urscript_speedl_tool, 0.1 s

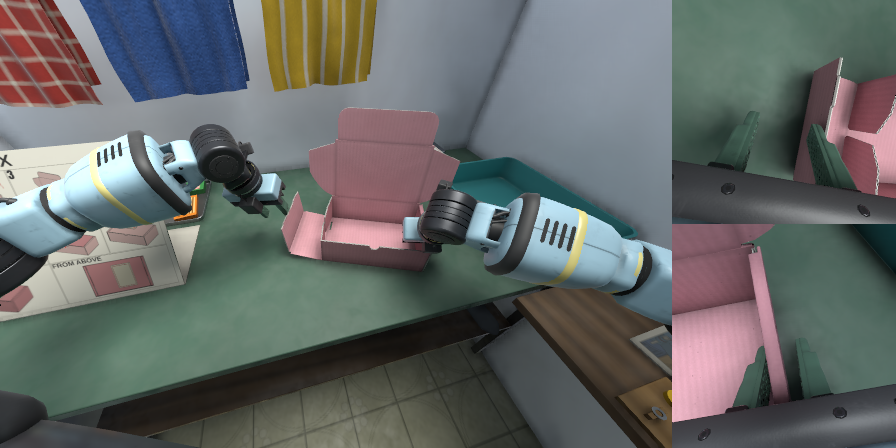R 213 415 379, 17 83 54, 98 -11 -14, 25. L -146 362 418, 22 91 36, 97 -17 -15, 49. Base. Head 7 44. Camera 1221, 0 69 72, 100 0 0

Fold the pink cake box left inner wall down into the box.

speedl(in_tool([0.000, 0.000, 0.000, 0.00, 0.00, 0.00]), a=5) # right
rq_move(199) # right
speedl(in_tool([0.012, 0.099, -0.035, -0.17, -0.03, -0.10]), a=5) # left
rq_move(115) # left
set_base([0.000, 0.000, 0.00])
set_head([0.00, 0.00])
